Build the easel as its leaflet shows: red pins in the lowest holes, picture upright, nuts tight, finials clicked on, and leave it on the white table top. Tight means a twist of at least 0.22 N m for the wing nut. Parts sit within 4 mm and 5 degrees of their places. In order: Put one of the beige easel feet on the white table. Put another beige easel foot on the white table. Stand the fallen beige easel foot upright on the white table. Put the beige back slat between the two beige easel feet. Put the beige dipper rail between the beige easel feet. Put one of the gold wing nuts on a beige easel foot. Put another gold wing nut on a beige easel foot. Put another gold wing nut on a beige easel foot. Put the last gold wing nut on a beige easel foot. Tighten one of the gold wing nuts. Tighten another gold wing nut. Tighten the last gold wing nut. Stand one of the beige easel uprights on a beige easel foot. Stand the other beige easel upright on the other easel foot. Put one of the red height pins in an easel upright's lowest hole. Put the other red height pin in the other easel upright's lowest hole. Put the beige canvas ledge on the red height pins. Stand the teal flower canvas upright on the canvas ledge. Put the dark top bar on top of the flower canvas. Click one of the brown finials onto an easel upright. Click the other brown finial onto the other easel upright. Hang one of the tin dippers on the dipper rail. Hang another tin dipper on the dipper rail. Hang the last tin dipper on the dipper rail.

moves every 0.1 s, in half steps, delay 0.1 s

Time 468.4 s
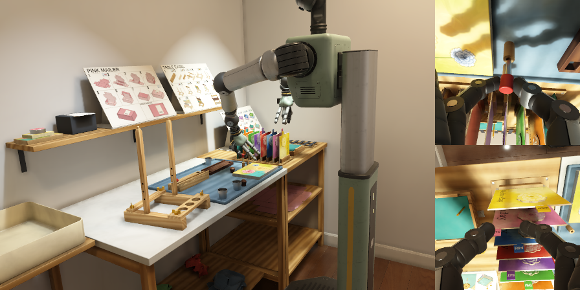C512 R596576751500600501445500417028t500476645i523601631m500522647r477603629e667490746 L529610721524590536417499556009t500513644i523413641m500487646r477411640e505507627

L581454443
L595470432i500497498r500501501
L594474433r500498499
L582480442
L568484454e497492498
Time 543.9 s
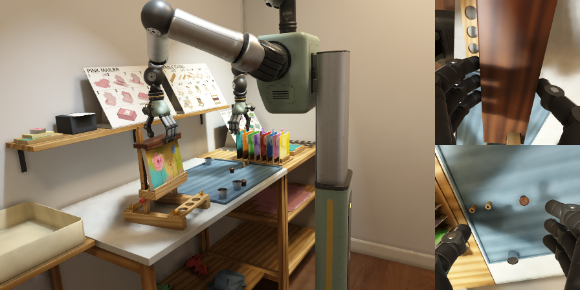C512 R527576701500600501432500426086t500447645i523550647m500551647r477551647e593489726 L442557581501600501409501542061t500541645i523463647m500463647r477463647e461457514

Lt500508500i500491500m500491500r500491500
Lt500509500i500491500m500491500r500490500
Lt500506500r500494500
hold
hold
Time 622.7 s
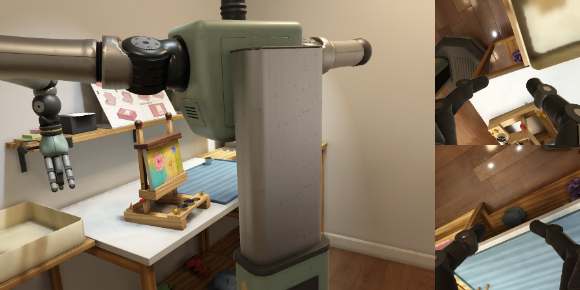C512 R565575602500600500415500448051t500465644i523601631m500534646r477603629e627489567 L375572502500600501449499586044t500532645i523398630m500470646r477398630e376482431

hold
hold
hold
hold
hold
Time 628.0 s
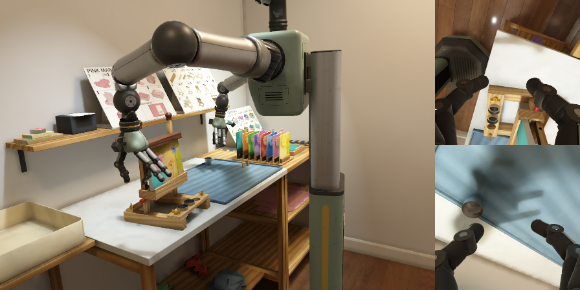C512 R488601737477597489532497405055t500463645i523601631m500535647r477603629e560495712 L434572501499600501406499533044t500532645i523398630m500470646r477398630e479481446

R475556536503482512500
R489544517502490507500
R498528503
R501512498
R501502498
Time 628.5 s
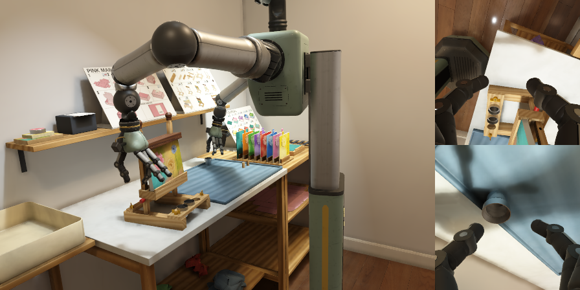C512 R483614745472595486544500410055t500463645i523601631m500535647r477603629e552503710 L434572501499600501406499533044t500532645i523398630m500470646r477398630e479482446

hold
hold
R492508504
R482520511
R482530511
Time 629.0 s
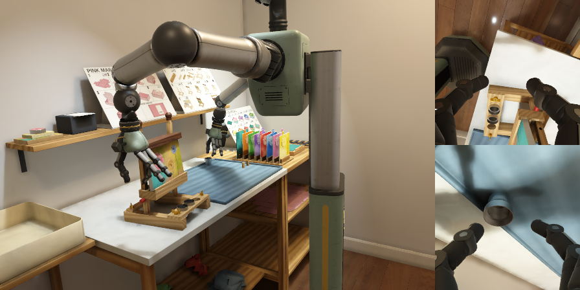C512 R482615745471595486544500410055t500463645i523601631m500535647r477603629e551504709 L434572501499600501406499533044t500532645i523398630m500470646r477398630e479482446

R487534507
R495528504
R500518500
hold
R504500498
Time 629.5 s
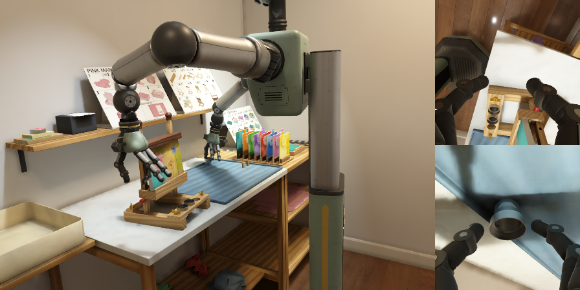C512 R479623747472595486544500410055t500463645i523601631m500535647r477603629e542512705 L434572501499600501406499533044t500532645i523398630m500470646r477398630e479482446

R503498500
hold
Rt500502500i500502498m500498500
Rt500505500m500494500
Rt500505500
Rt500505500m500494500
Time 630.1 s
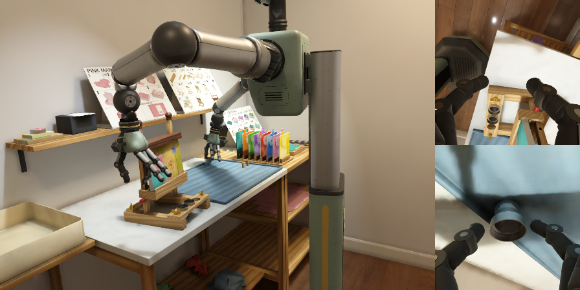C512 R479623747472595486544500410052t500464645i523600631m500534647r477603629e542512705 L434572501499600501406499533044t500532645i523398630m500470646r477398630e479482446

Rt500505500m500494500
Rt500505500m500494500
Rt500506500m500494500
Rt500503499m500495498
Rt500506498i500500499m500489496r500498502
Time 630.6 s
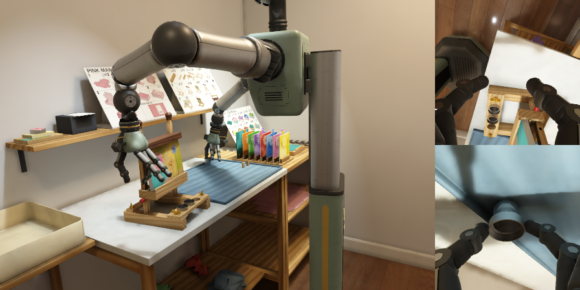C512 R479623747471595486544500410039t500470645i523600631m500527647r477603629e542512705 L434572501499600501406499533044t500532645i523398630m500470646r477398630e479482446

Rt500510497i500497503m500483494r500494505
Rt500511497i500494505m500483495r500494505
Rt500512497i500494504r500494505
R502494497i500494504r500494505
R508476493i500495503r500494505
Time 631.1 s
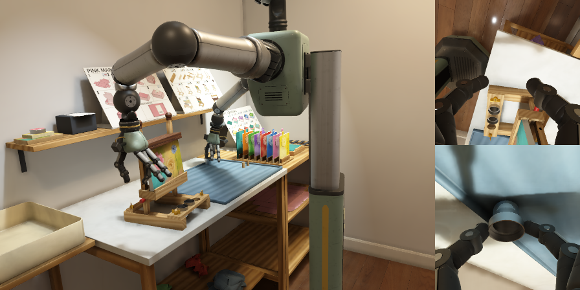C512 R479623747472595486544500410037t500471645i523592638m500525646r477595635e543511705 L434572501499600501406499533044t500532645i523398630m500470646r477398630e479482446

R516454489i500493504r500494504
R521436476
R520430457500498500500i500493504r500497502
R511450423500494500500i500494503r500495503
R501476390500492500500
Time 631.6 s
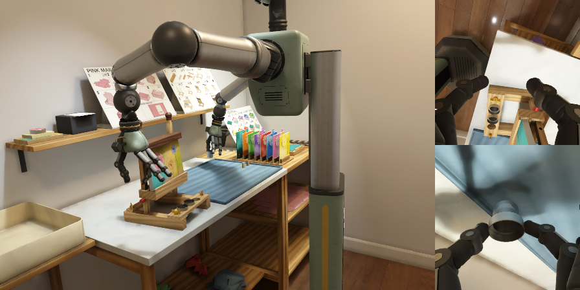C512 R483609740471595487544501410036t500471645i523584642m500525646r477589640e555501711 L434572501499600501406499533044t500532645i523398630m500470646r477398630e479482446

R496488374498492499500i500496502e531486506
R493488371498492499500e515486504
R493490374500492500500i500497501r500498501
R497490372500490500500
R499490373498490499500
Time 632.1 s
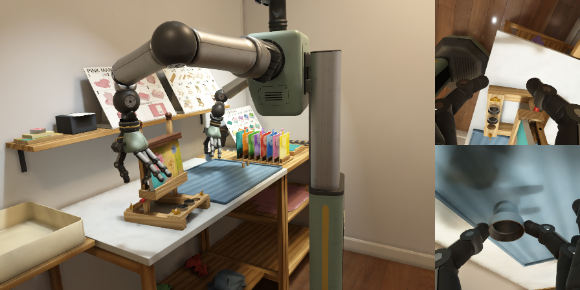C512 R481606703473595485552501414036t500471645i523578645m500525646r477584643e565496712 L434572501499600501406499533044t500532645i523398630m500470646r477398630e479481446

R497490375497492500500r500498501
R497490375497492500500e470500497
R496490376500492500500e456500494
R495490378500492500500e446500492
R497490375498490499500
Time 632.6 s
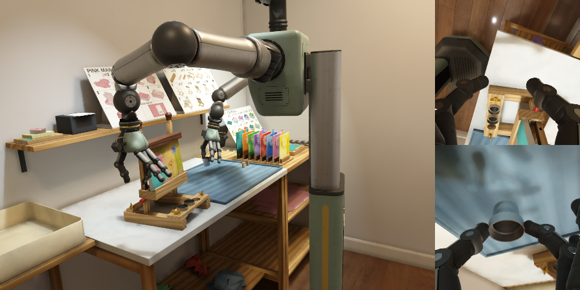C512 R480604672474595483557501418036t500471645i523577645m500525646r477582644e559496712 L434572501499600501406499533044t500532645i523398630m500470646r477398630e479482446

R497488375497490500500
R497490375499492502500
R497490375500492500500
R496488376500492500500e404506462
R496488376500492500500e398506450
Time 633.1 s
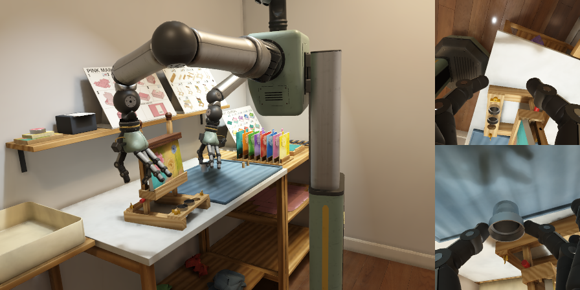C512 R479601634476595480564500424036t500471645i523577645m500525646r477582644e535499704 L434572501499600501406499533044t500532645i523398630m500470646r477398630e479482446

R496490376500492500500e398512440
R496490376497492500500e402512430
R496488376497492500500
R498490378500492500500
R498490378500492500500
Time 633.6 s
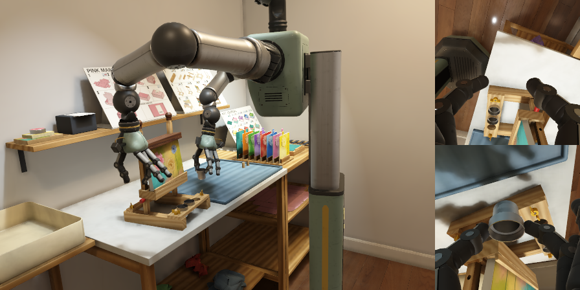C512 R478599600478595478570500429036t500471645i523577645m500525646r477582644e507502684 L434572500499600501406499533044t500532645i523398630m500470646r477398630e479482446

R496498384500492500500e426514399
R492508396499492502500e442514405
R485528433
R482546471499498502500
R485544496
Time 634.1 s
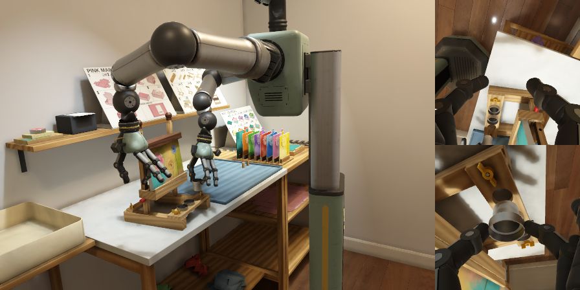C512 R474604577479595477574500432036t500471645i523577645m500525646r477582644e495508663 L434573500499600501406499533044t500532645i523398630m500470646r477398630e479482446

R491530506
R496514505
hold
hold
hold
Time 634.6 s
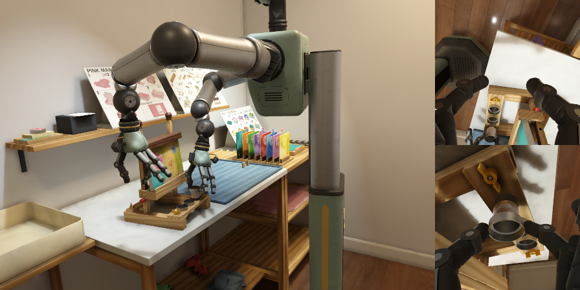C512 R473609577478595477574500432036t500471645i523577645m500525646r477582644e495511663 L434572500499600501406499533044t500532645i523398630m500470646r477398630e479482446

hold
hold
R502498504
hold
R503498502
hold
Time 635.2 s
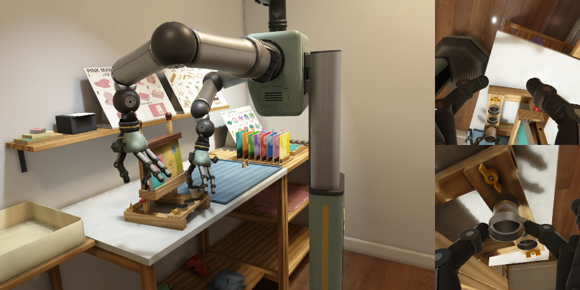C512 R473608578478595477574500433036t500471645i523577645m500525646r477582644e496511664 L434572500499600501406499533044t500532645i523398630m500470646r477398630e479482446

hold
R504512501
R506526499500500497500
R506530499
R503528500
R502524501
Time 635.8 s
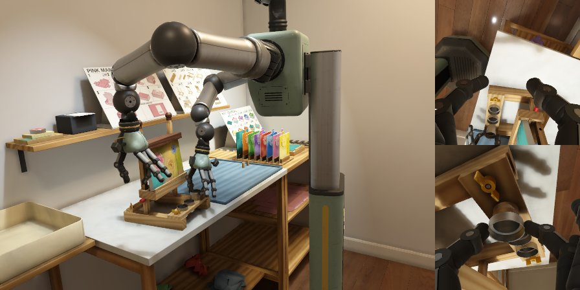C512 R473614577480595477574499433036t500471645i523577645m500525646r477582644e496515663 L434572500499600501406499533044t500532645i523398630m500470646r477398630e479482446

R502518501
R504510501
hold
hold
Rt500509498m500488497r500499500
Rt500503499m500496499
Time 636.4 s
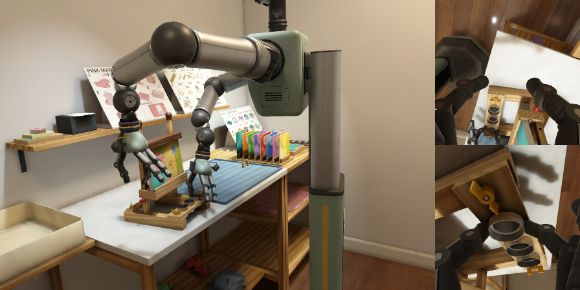C512 R473617577479595476574499433037t500471645i523577645m500525646r477582644e497517662 L434572500499600501406499533044t500532645i523398630m500470646r477398630e479482446

Rt500499500m500501500r500501500
Rr500501500
Rt500499500m500501500
Rm500501500
Rt500497500m500504500
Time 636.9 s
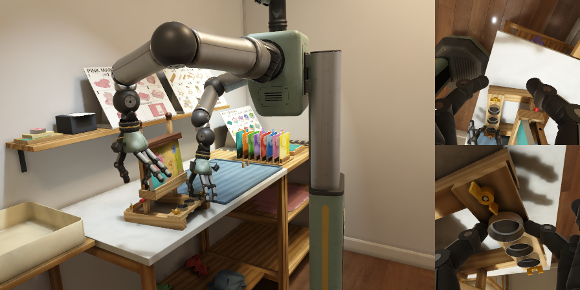C512 R473617577480595476574499433040t500468645i523577645m500526646r477582644e497517662 L434572500499600501406499533044t500532645i523398630m500470646r477398630e479482446

Rt500494500i500508496m500509501r500507496
Ri500514492m500510501r500511493
Rt500497500i500514492m500505500r500514490
R502494501t500499500i500513492r500513490
R502474501t500501500i500509494r500510492
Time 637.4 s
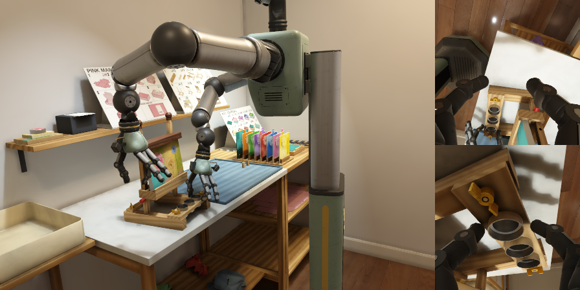C512 R473617577480595476574499433053t500464645i523593637m500535646r477596634e497517662 L434572500499600501406499533044t500532645i523398630m500470646r477398630e479482446

R507452500i500508494e492468504
R528440493i500507495e490464500
R545438494500498500500e493466500
R549450535503494500500r500501499e509462532
R543462586507492498500e532462567
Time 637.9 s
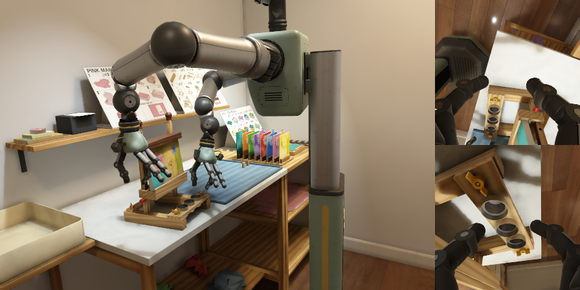C512 R481603579480595477575500434052t500464645i523602629m500534646r477602630e496507666 L434573500499600501406499533044t500532645i523398630m500470646r477398630e479482446

R538468612508490496500e549460588
R536472621508490496500e561458592
R536474618508490496500e569456588
R535472615508490496500
R534472614509490494500
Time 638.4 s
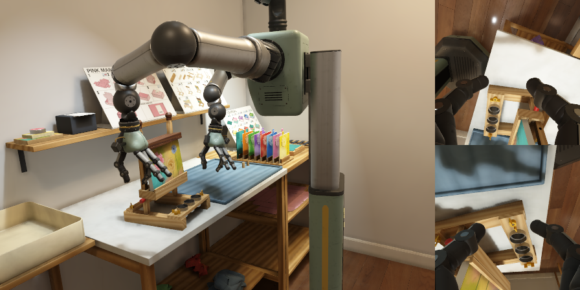C512 R490595611485597482581502441052t500464645i523602629m500534646r477602629e514496691 L434572501499600501406499533044t500532645i523398630m500470646r477398630e479481446

R534474617509488494500
R535474620508488496500
R535474620508490496500e609468555
R535472620508490496500e608472543
R534472617508490496500e609482533
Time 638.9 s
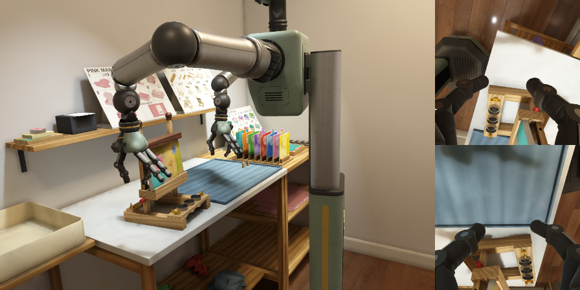C512 R499588644490599488587503450052t500464645i523602629m500534646r477602629e544488708 L434572500499600501406499533044t500532645i523398630m500470646r477398630e479482446

R534474617509490494500e602488525
R533474618509490494500
R533474618509488494500
R534474617509488494500
R532472613506490495500
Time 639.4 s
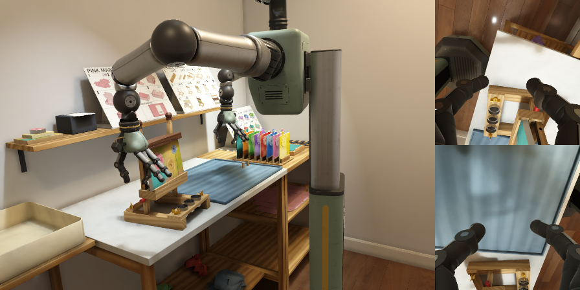C512 R507582673495600494591502459052t500464645i523602629m500534646r477602629e568487712 L434572501499600501406499533044t500532645i523398630m500470646r477398630e479481446

R530476603506492495500
R524480587508492496500
R521482569507492498500
R515486549504496498500
R509492532502498497500
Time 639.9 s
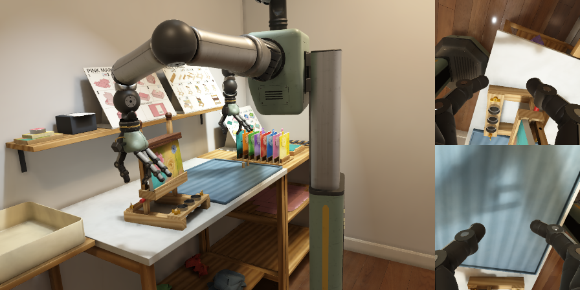C512 R514576697498600499594501466052t500464645i523602629m500534646r477602629e583489712 L434572501499600501406499533044t500532645i523398630m500470646r477398630e479481446

R505496514
R503498502
R501498498502500501500
R501498498
hold
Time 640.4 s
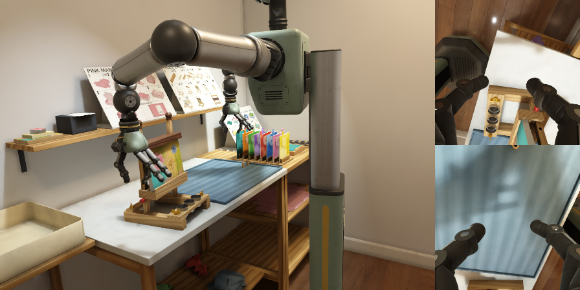C512 R514576700499600500594501467052t500464645i523602629m500534646r477602629e585489712 L434572501499600501406499533044t500532645i523398630m500470646r477398630e479481446

hold
hold
hold
hold
hold
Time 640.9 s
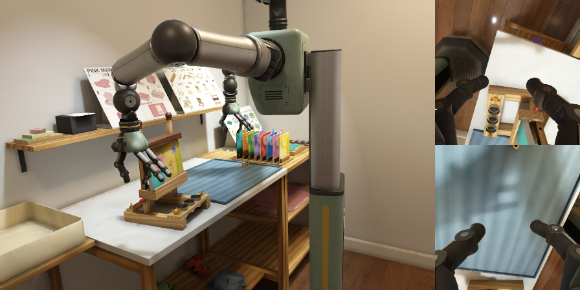C512 R514576700499600500594501467052t500464645i523602629m500534646r477602629e585489712 L434572501499600501406499533044t500532645i523398630m500470646r477398630e479481446

hold
hold
hold
hold
hold
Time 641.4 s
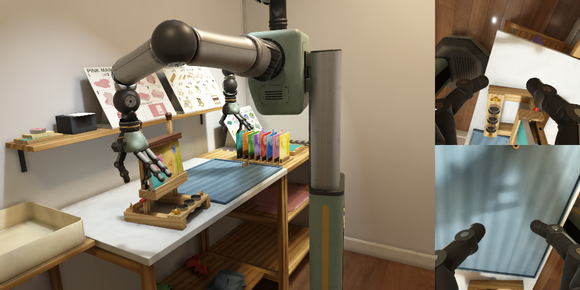C512 R514576700499600500594501467052t500464645i523602629m500534646r477602629e585489712 L434572501499600501406499533044t500532645i523398630m500470646r477398630e479481446

done
